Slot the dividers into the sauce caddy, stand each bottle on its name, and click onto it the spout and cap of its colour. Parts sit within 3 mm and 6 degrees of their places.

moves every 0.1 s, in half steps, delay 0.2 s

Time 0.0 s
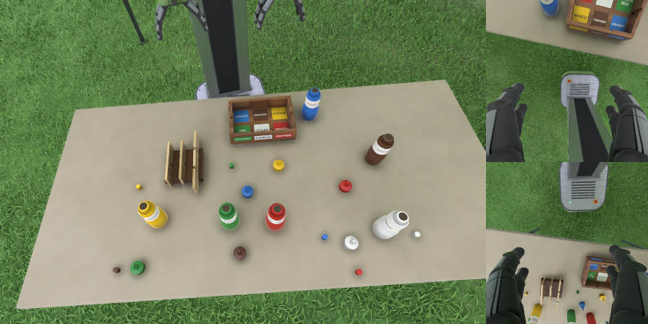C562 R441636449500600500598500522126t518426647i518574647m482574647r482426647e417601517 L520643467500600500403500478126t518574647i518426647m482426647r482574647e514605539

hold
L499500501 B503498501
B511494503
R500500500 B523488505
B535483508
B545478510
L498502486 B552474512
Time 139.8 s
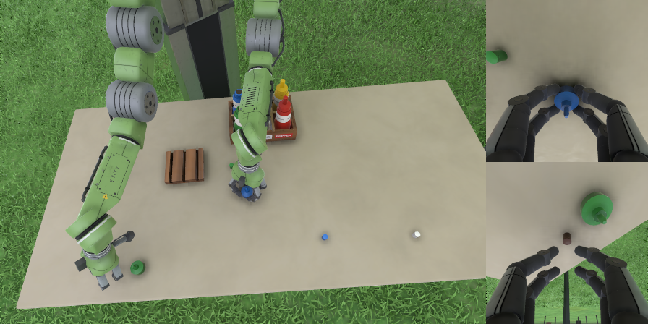C562 R390695274470591472569500428023t518480647i518520646m482520647r482480647e422625367 L489703336494599487589500455021t518518647i518481646m482482647r482517647e505624418

hold
L500498506m500509497
L500482511500504500500
L501460521500508500500
L499438540500512500500
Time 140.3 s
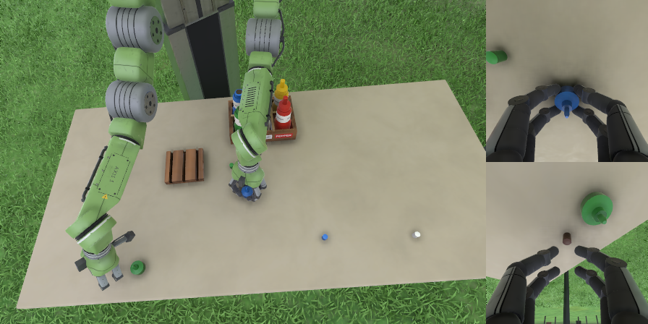C562 R390695274470591472569500428023t518480647i518520646m482520647r482480647e422625367 L489703336494599488589500455019t519517646i518482646m482484646r482516646e505624418

L498428562500518500500
L496422581500522500500
L495420590500522500500
L493420595503524500500
L493422595503524500500
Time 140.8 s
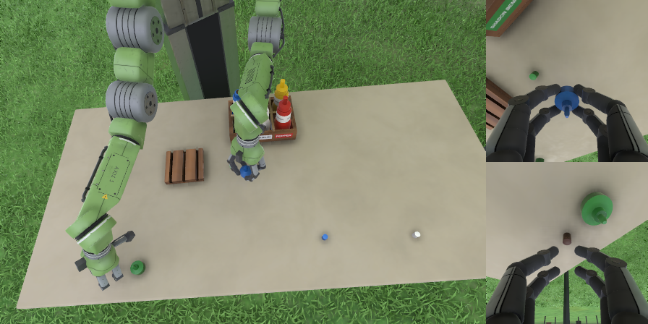C562 R390695274470591472569500428023t518480647i518520646m482520647r482480647e422625367 L489686349492599488582499443019t519517646i518482646m482484646r482516646e506631431

L493424595503524500500
L495426596503524500500
L495434596503524500500
L495444596503524500500
L495462602501526499500
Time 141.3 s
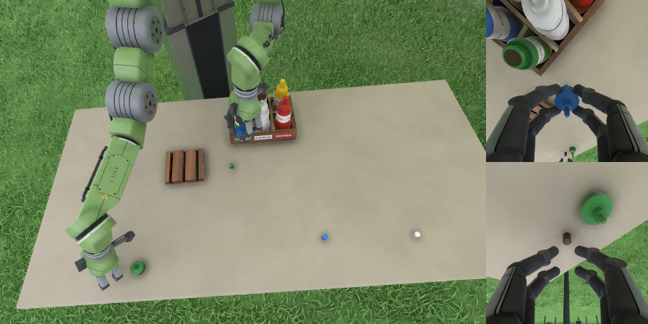C562 R390695274470591472569500428023t518480647i518520646m482520647r482480647e422625367 L487667373489599489568500427019t519517646i518482646m482484646r482516646e508634449

L494478607501528499500
L493492614503530500500
L494500613503528500500
L496508598503524500500
L495514573503518500500
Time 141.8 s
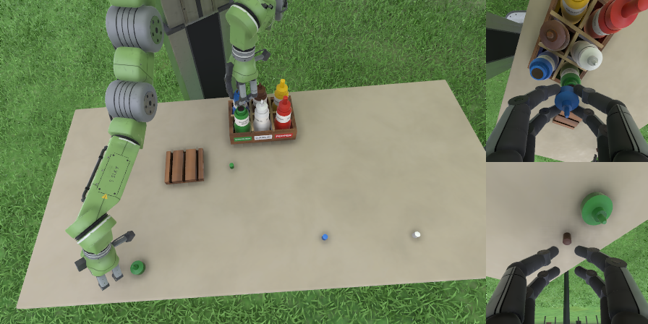C562 R390695274470591472569500428023t518480647i518520646m482520647r482480647e422625366 L486659400488599492550499413019t519517646i518482646m482484646r482516646e512631469

L498512541503512500500
L500506517
hold
hold
hold
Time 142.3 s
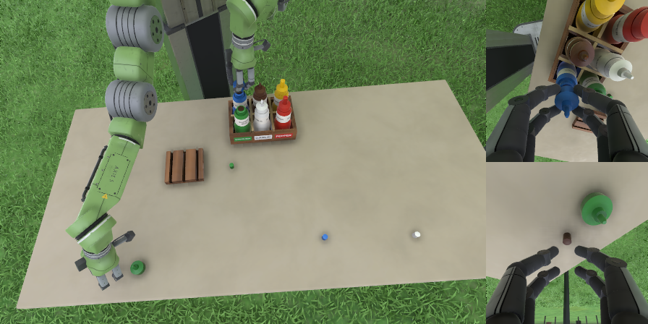C562 R390695274470591472569500428023t518480647i518520646m482520647r482480647e422625366 L485661412487599495539500408019t519517646i518482646m482484646r482516646e516631482

hold
hold
L501498504
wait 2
L500500503
hold
